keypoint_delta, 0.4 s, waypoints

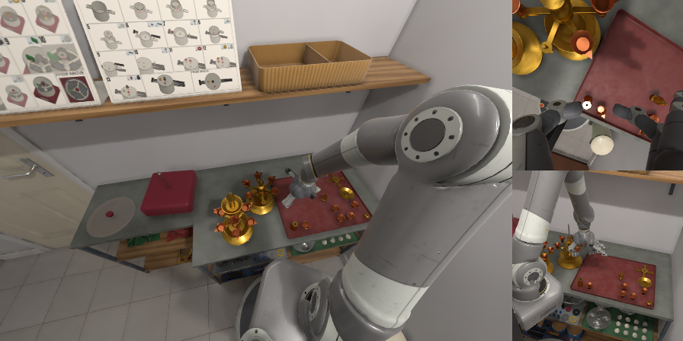R 187 715 415, -5 99 11, 81 -3 59, 47, tips 0 -36 158, 30 125 157, 0 34 160, -30 124 157. Base. Head 18 50. Camera 908, 0 77 64, 100 0 0

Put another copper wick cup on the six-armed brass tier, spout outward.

R581623429487498519496495522t500500500i500499501m500500500r500501499 B500500500
